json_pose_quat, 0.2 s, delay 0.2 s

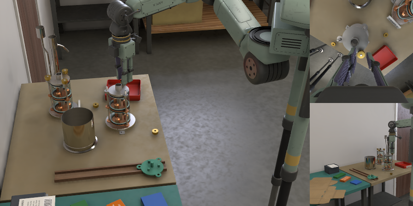R 716 -26 181, 0 0 -100, 85 -53 0, 29. Base. Camera 267 1300 1026, 20 -80 -57, -97 -24 0
{"arm": {"position": [0.716, -0.026, 0.181], "rotation": [0.001, 0.875, 0.484, 0.000], "gripper": 0.029}, "base": [0.000, 0.000, 0.000]}

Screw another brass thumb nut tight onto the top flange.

{"arm": {"position": [0.752, -0.036, 0.203], "rotation": [0.001, 0.801, 0.598, 0.001], "gripper": 0.034}}
